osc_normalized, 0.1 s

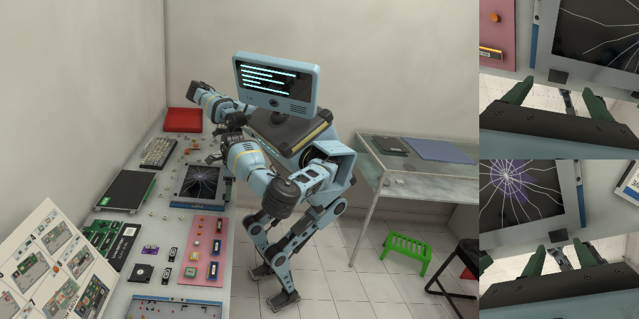R 310 -90 64, 0 0 -100, -46 -89 0, 54. L 405 91 59, -1 0 -100, -47 -88 0, 96. Base. Camera 862 983 742, -42 -77 -48, -89 44 9

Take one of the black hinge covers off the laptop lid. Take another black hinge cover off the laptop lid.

[-0.001, 0.001, -0.050, 0.000, 0.001, -0.007, 0.01, 0.001, 0.005, -0.043, 0.002, -0.009, 0.000, -0.14, 0.000, 0.000, 0.000]
